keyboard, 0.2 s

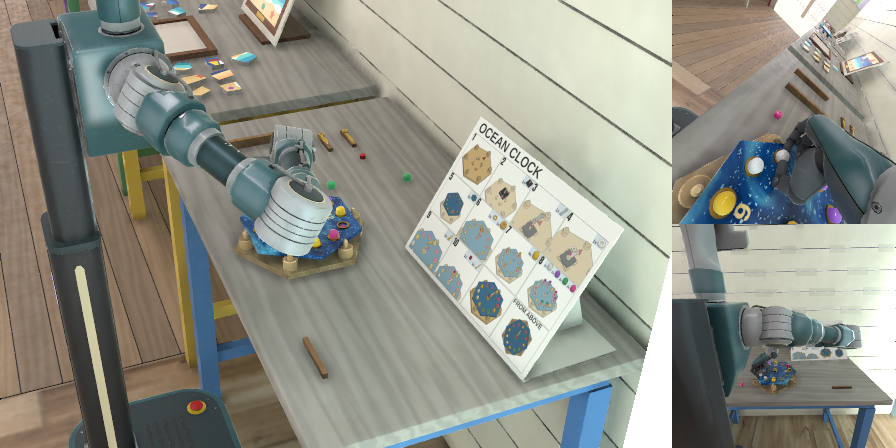R -134 1008 1590, 1 100 1, -38 0 92, 6, tips 17 32 106, 18 60 107, 7 45 63, -10 42 56, -22 42 51. Base. Camera 1049, 0 55 83, 100 0 0

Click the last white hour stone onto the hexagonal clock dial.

> d1 r6 w1 x6
